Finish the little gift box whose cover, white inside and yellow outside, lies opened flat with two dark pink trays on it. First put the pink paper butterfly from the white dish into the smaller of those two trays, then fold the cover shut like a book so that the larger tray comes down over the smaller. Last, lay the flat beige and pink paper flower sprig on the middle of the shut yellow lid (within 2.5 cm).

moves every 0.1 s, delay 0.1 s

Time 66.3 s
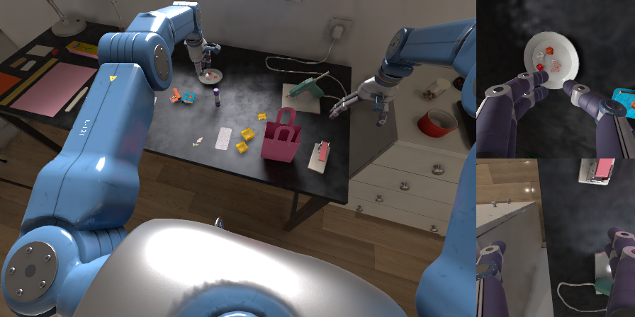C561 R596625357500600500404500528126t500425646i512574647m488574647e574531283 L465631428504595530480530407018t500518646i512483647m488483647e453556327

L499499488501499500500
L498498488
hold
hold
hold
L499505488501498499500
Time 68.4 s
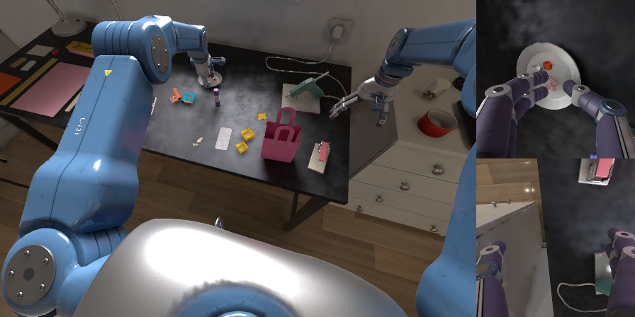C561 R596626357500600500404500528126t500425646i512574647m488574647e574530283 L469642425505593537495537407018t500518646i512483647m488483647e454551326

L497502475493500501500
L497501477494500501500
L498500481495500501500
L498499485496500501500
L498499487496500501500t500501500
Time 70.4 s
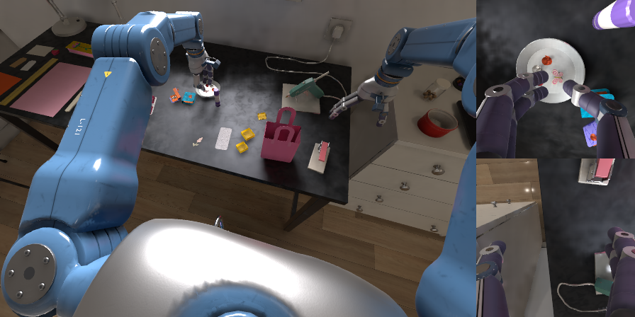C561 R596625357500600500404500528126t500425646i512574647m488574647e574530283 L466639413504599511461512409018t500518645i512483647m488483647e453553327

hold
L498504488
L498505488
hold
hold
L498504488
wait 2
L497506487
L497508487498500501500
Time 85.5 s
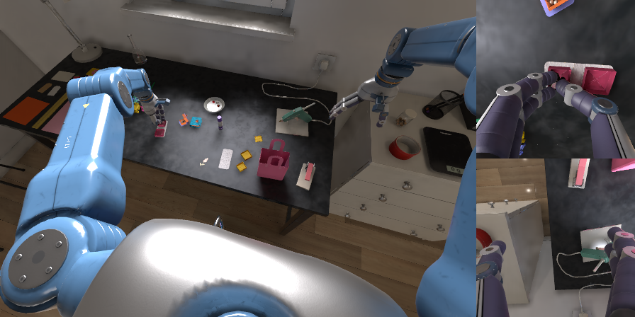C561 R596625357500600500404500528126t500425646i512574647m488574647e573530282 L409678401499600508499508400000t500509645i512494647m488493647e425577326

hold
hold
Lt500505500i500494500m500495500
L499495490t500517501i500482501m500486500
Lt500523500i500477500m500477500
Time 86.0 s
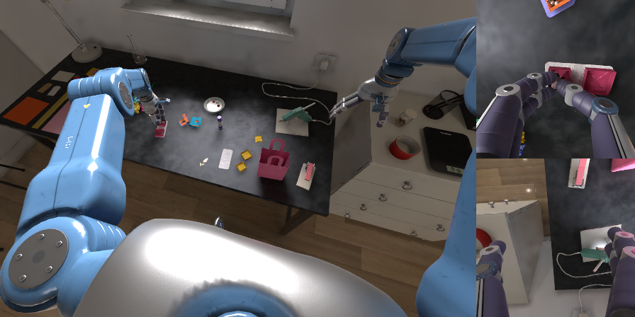C561 R596625357500600500404500528126t500425646i512574647m488574647e573530282 L409678401499600507499507400003t500511645i512492646m488491647e425577326

Lt500520500i500479500m500479500
hold
Li500493500m500493500
hold
hold
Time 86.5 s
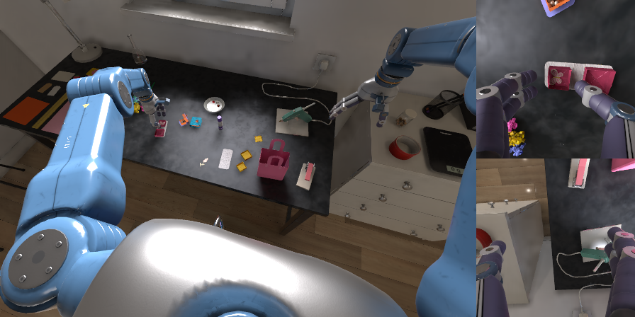C561 R596625357500600500404500528126t500425646i512574647m488574647e573530282 L409678401499600507499507400049t500534646i512468647m488468647e425577326

hold
L499495491
L499494491
L500493490
L499489490
L498484490501498500500
L498484489503494498500
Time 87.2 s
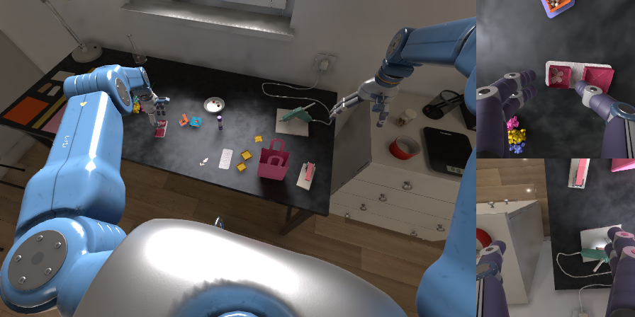C561 R596625357500600500404500528126t500425646i512574647m488574647e573530282 L408676401499600508499508400050t500534646i512467647m488468647e425575325

L498489485503490496500
L497493483504488495500
L497495484505486494500
L497495484506485493500
L497495483506485493500
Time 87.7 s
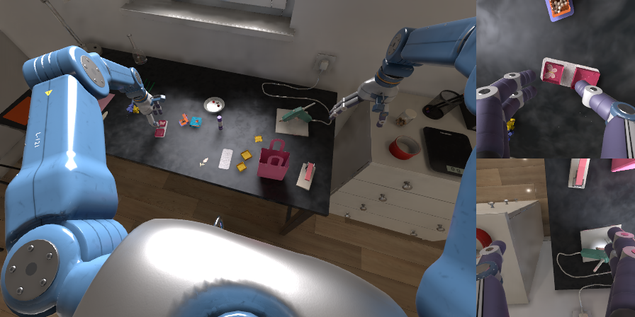C561 R596625357500600500404500528126t500425646i512574647m488574647e573530282 L409672397505599515517514402050t500534646i512467647m488468647e418562323

L497495483505486493500
L497495484505486493500
L498495484505486494500
L498495484504487494500
L497495486503490495500
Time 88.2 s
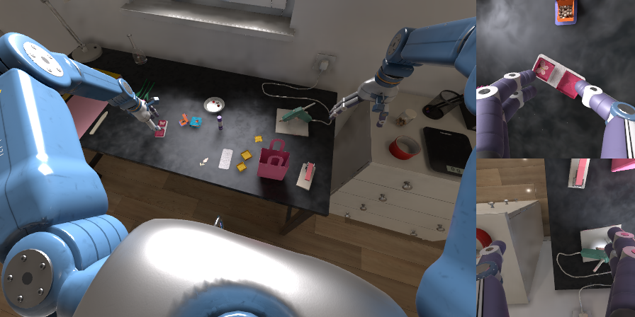C561 R596625357500600499404500528126t500425646i512574647m488574647e574530282 L409671391513595528544520412050t500534646i512467647m488468647e406554316

L498495487503492496500
hold
L498495493500498500500
hold
hold
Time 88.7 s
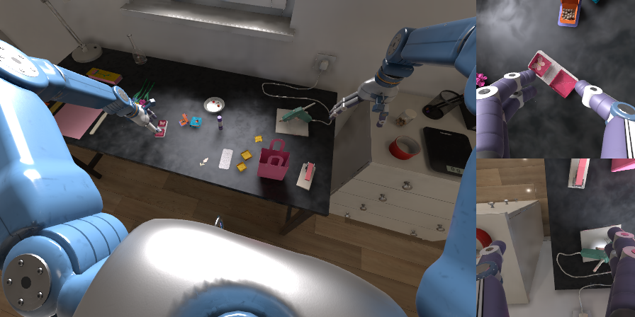C561 R596625357500600500404500528126t500425646i512574647m488574647e574530282 L409670388515593534555520419050t500534646i512467647m488468647e400553312

L498496494502498499500t500499500
L498496493504495497500
L497495492505493496500
L498495493506491496500
L498495494507490496500
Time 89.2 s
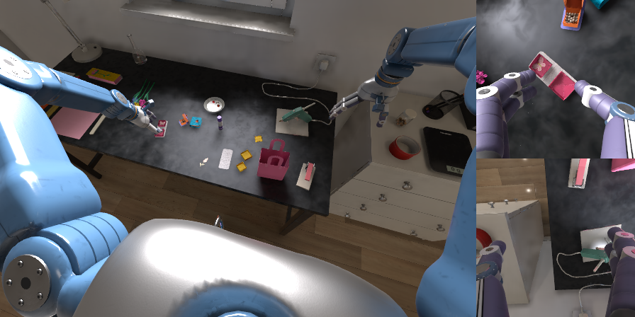C561 R596625357500600500404500528126t500425646i512574647m488574647e573530282 L409671388517591538560522423049t500533646i512467647m488468647e397553310

L497496494506490496500
L498497494504491497500
L498497494503493497500
L499498493503494496500
L500498493503495496500
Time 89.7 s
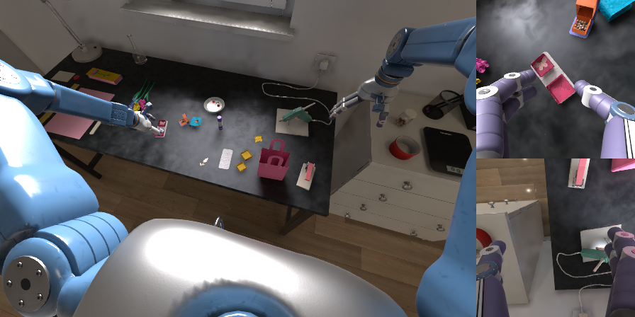C561 R596625357500600500404500528126t500425646i512574647m488574647e573530282 L409671387516585550574523437049t500533646i512467647m488468647e394555307

L501498492504494496500
L501498492506493496500
L499498492508491497500
L499498492508489497500
L499498491508488496500
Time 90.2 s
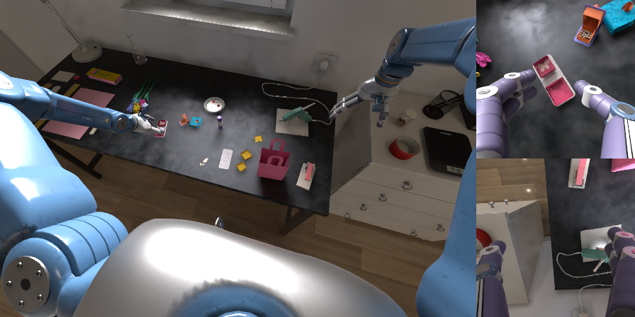C561 R596625357500600500404500528126t500425646i512574647m488574647e574530282 L409672387517580558582521447049t500533646i512467647m488468647e391557305

L500498492509488496500
L499498492509489496500
L499499493509490495500
L499500494510491495500
L499501495511492496500
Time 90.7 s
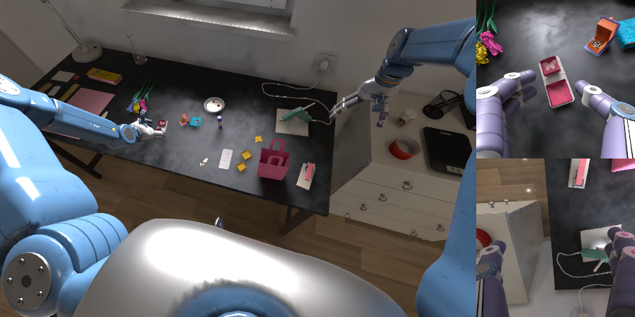C561 R596625357500600500404500528126t500425646i512574647m488574647e573530282 L409673386509568572593520469049t500533646i512467647m488468647e391560306

L499502495512493496500
L499502495512494496500
L499502495512496496500
L498503496512498496500
L498504496510500497500
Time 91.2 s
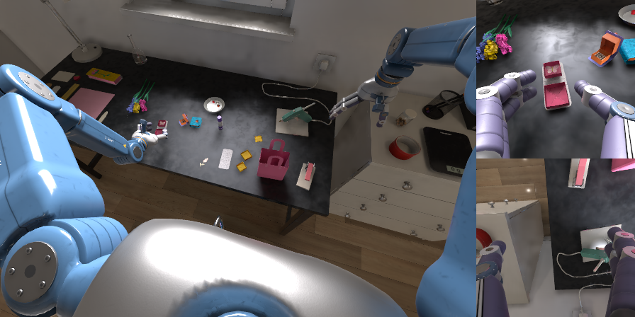C561 R595625357500600500404500528126t500425646i512574647m488574647e573530282 L409675384505551586597517484049t500533646i512467647m488468647e397566312

L498508496507503500500
L498512497503504503500
L498512498501504504500
L498509499500503504500
L498504498
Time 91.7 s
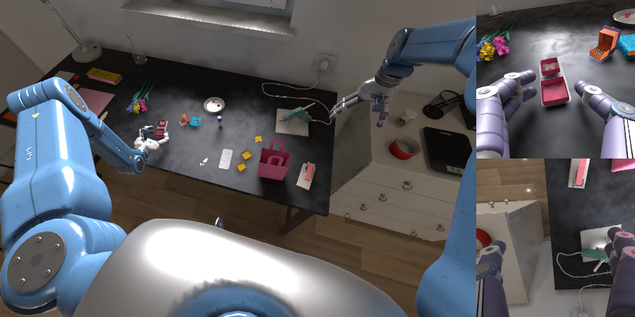C561 R596625357500600500404500528126t500425646i512574647m488574647e574530282 L410680384509541591596519482049t500533646i512467647m488468647e404575317

L499500498
hold
hold
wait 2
L498498498
L497498498
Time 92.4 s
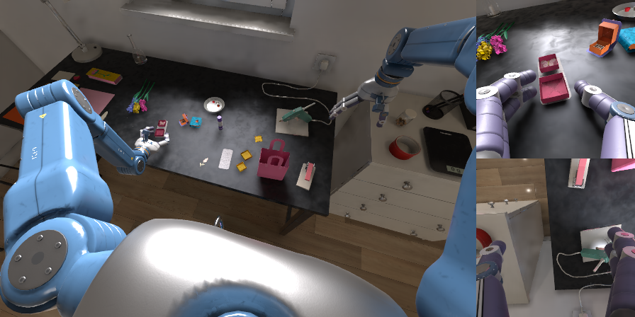C561 R596625357500600500404500528126t500425646i512574647m488574647e573530282 L410681384509541591596521481049t500533646i512467647m488468647e405576317

hold
hold
hold
Lt500489500i500511500m500511500
Lt500498499i500502499m500502499
Lt500497500i500503500m500503500
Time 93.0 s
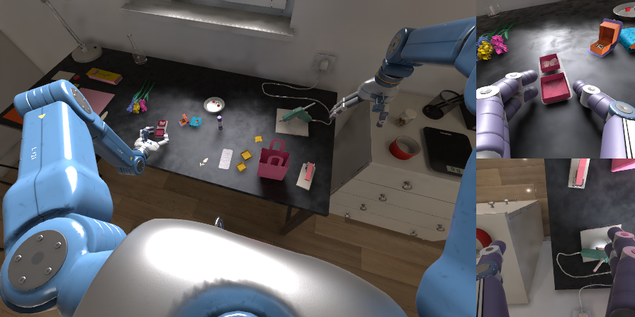C561 R596625357500600500404500528126t500425646i512574647m488574647e573530282 L409681384509541591596521481040t500529646i512472647m488472647e405576317

Lt500494500i500505500m500506500
Lt500495500i500505500m500505500
Lt500494500i500505500m500505500
Lt500498499i500501499m500502499
hold
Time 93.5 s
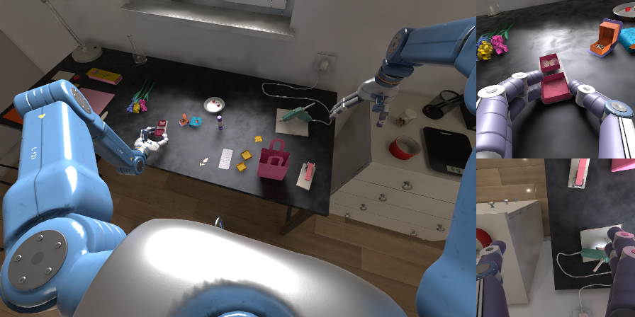C561 R596625357500600500404500528126t500425646i512574647m488574647e573530282 L409681384509541591596521481032t500524646i512477647m488475647e405576317

hold
hold
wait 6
L498497499496500500500
L498494501489500500500
L498491502484500499500
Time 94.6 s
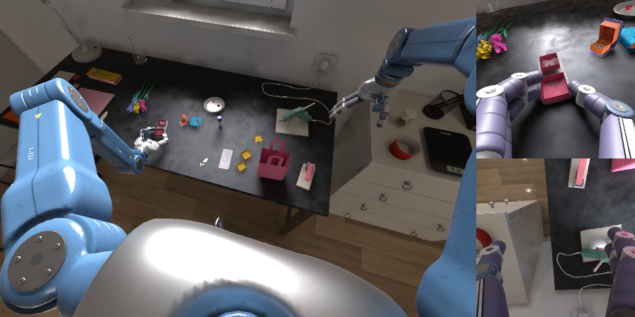C561 R596625357500600500404500528126t500425646i512574647m488574647e573530282 L409681384509546589596520480032t500524645i512476646m488475647e404575317

L497489501482500498500
L497489500481500497500
L497489499481501497500
L498489498481502497500
L500490496482502496500
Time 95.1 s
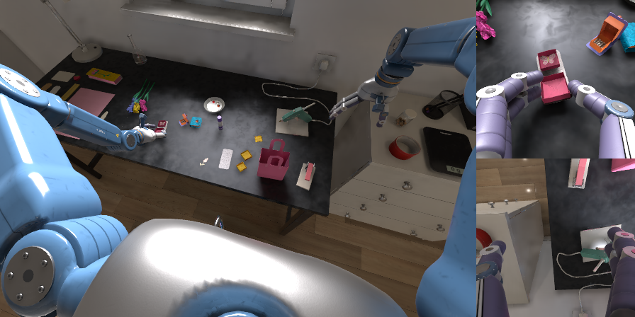C561 R596625357500600500404500528126t500425646i512574647m488574647e574530282 L409677385513571569596507474032t500524645i512476646m488475647e394562309

L501492494484501497500
L500495494487500500500
L499496495492500501500
L500498495495500501500
L500498495496500501500
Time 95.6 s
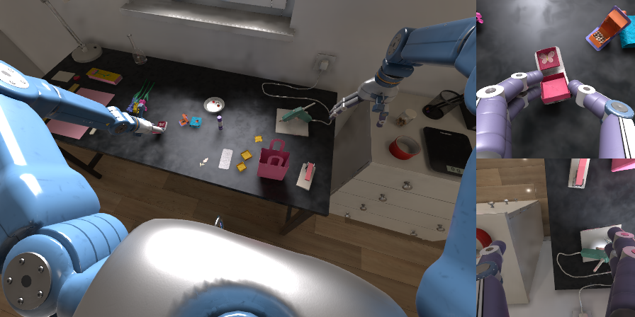C561 R595625357500600500404500528126t500425646i512574647m488574647e573530282 L408676386517584551596498472032t500524645i512476646m488475647e394557308

L500498496496500500500
L499497496495500500500
L498496496493500500500
L498495496490501500500
L499495495485501501500
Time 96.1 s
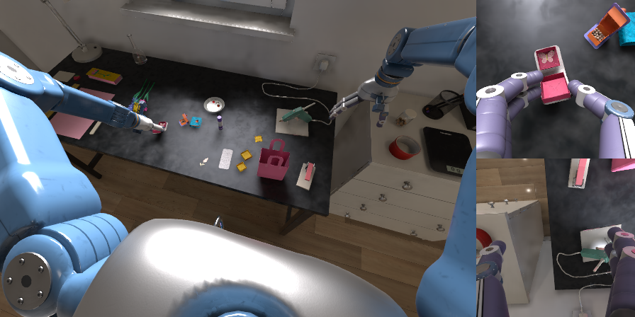C561 R596625357500600500404500528126t500425646i512574647m488574647e573530282 L409675386518589543596495471032t500524645i512476646m488475647e397556310

L498494495482500502500
L499495495481500504500
L501496495481500504500
L502496495481500505500
L502497494481501504500
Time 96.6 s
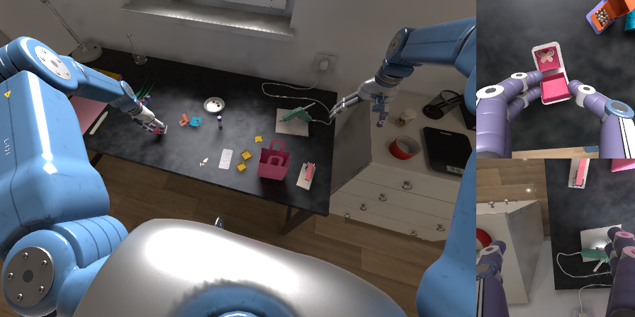C561 R596625357500600500404500528126t500425646i512574647m488574647e573530282 L410674385514598511595489472032t500524645i512476646m488475647e408557318

L502498493481500504500
L503498492482500504500
L503498491485500503500
L502497489487499501500
L502497488490499500500
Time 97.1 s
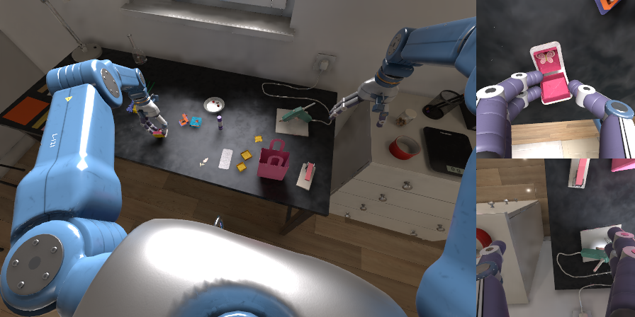C561 R595625357500600500404500528126t500425646i512574647m488574647e573530282 L412675383509597479596486475032t500524645i512476646m488475647e422570325

L502497488
hold
hold
L499495489
hold
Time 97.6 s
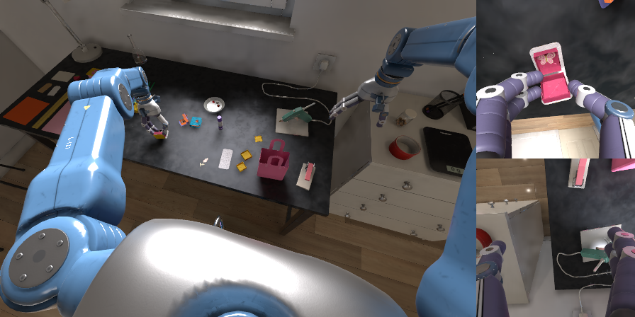C561 R595625357500600500404500528126t500425646i512574647m488574647e573530282 L413675382509596473596484476032t500524645i512476646m488475647e425578325

hold
hold
Lt500499500
Lm500501500
Lt500501500i500499500m500499500
Lt500503500i500497500m500497500
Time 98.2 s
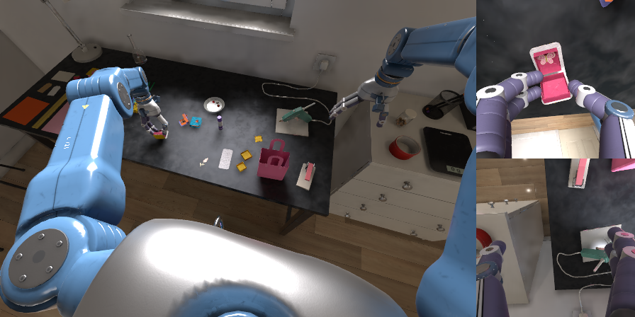C561 R596625357500600500404500528126t500425646i512574647m488574647e573530282 L413675382509596473596484476032t500525645i512476646m488475647e424577325

Lt500505500i500495500m500495500
Lt500511500i500490501m500490500
Li500491501m500492500
hold
Li500496500
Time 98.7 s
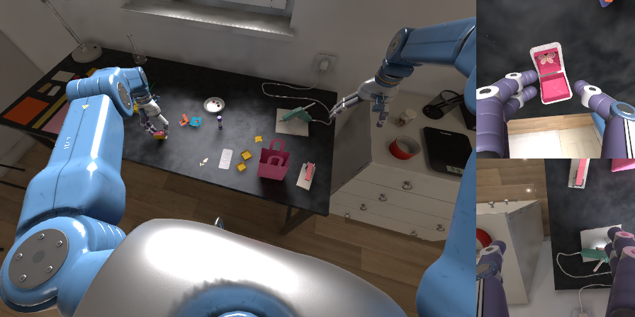C561 R596625357500600500404500528126t500425646i512574647m488574647e573530282 L413675382509596473596484476050t500534646i512468647m488466647e424577325

hold
Lt500501500
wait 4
L501496491
hold
hold
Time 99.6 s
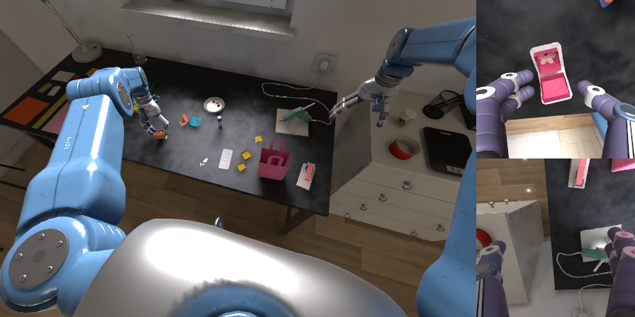C561 R596625357500600500404500528126t500425646i512574647m488574647e573530282 L413675382509596473596484476056t500537645i512464647m488464647e425578325

hold
L497499484501498502500
L494497486505496503500
L494494487507495503500
L495494483507494504500
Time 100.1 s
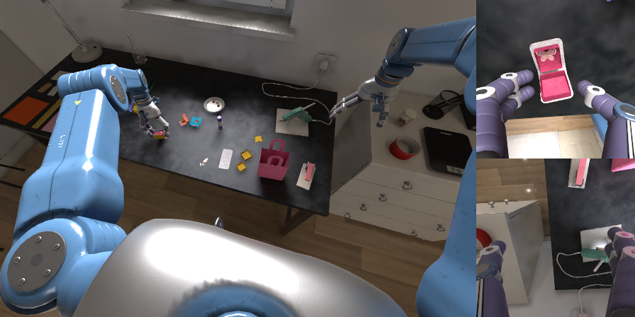C561 R596625357500600499404500528126t500425646i512574647m488574647e573530282 L413676380508596474596486477056t500537645i512464647m488464647e423572325

L495494480507493504500
L492493480507493504500
L489493481506493504500
L485494484506493504500
L482495487507493504500
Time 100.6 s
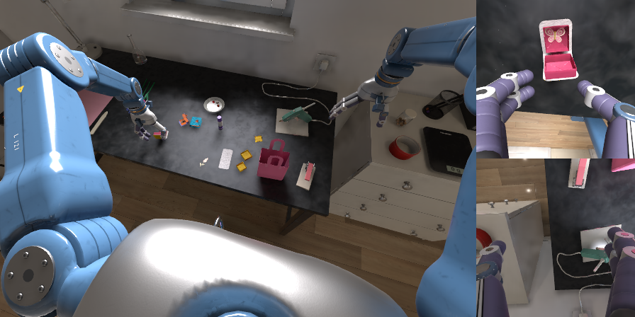C561 R595625357500600499404500528126t500425646i512574647m488574647e573530282 L410673373504599490599494488056t500537645i512464647m488464647e412555319

L482496492507493504500
L485496495506494504500
L490496500503496503500
L495496505501498502500
L498498507
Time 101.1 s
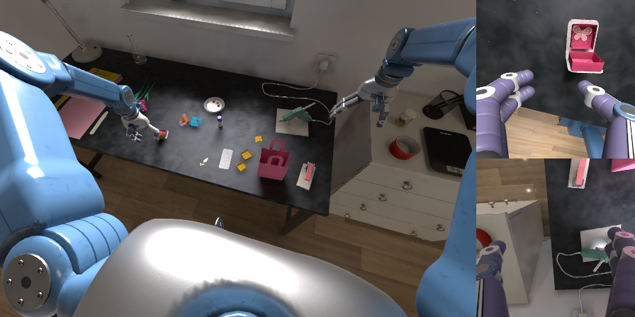C561 R596625357500600500404500528126t500425646i512574647m488574647e574530282 L403673372499600501600501498056t500537645i512464647m488464647e404552314

L499498508
L499497508
L499497508
L498499509
L498501509
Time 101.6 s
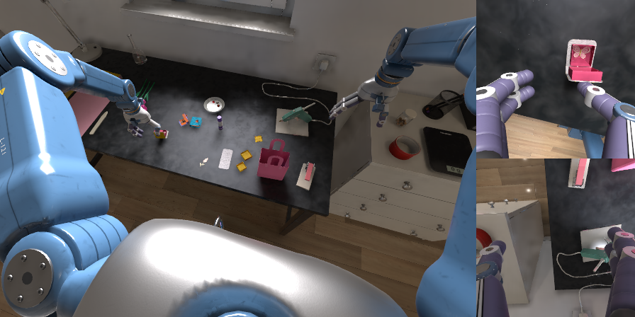C561 R596625357500600500404500528126t500425646i512574647m488574647e574530282 L403673378499600501600501499056t500537645i512464647m488464647e409555318

L498502508
L498504507
L498505504
L499505502
L498504501
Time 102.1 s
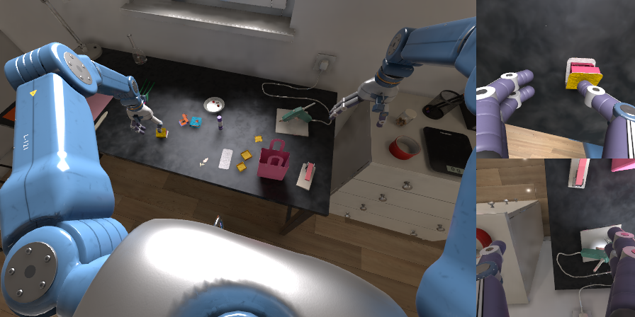C561 R595625357500600500404500528126t500425646i512574647m488574647e573530282 L403675384499600501600501499056t500537645i512464647m488464647e415561321

L498503499
L498501497
hold
hold
hold
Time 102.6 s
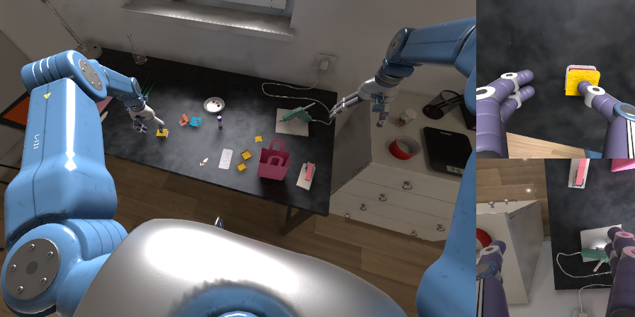C561 R596625357500600500404500528126t500425646i512574647m488574647e573530282 L403678386499600501600501498056t500537645i512464647m488464647e417564323

L497498496501500501500
L498498496501500502500
L498499495
hold
L497499497
L496499500
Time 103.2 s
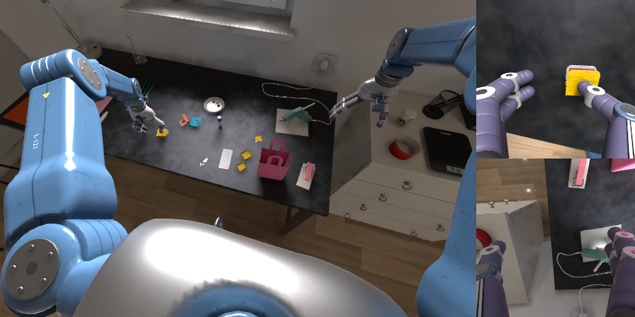C561 R595625357500600500404500528126t500425646i512574647m488574647e573530282 L403678386498600502600502498056t500537645i512464647m488464647e416564323

L496498504
L495498508
L495498510
L495497510
L496497509502500501500
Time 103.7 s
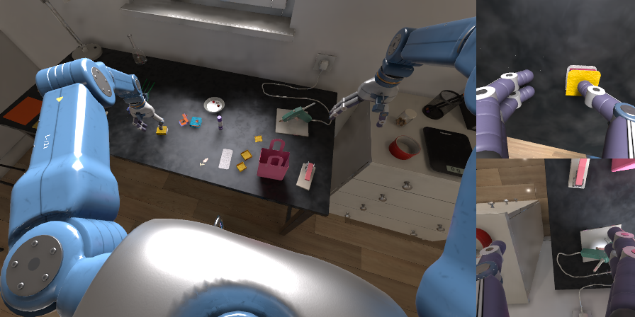C561 R595625357500600500404500528126t500425646i512574647m488574647e573530282 L402678391498600502600502498056t500537645i512464647m488464647e419570324

L497497506504500501500
L497497503505499502500
L497497499504499502500
L497497497503499502500
Lt500500501
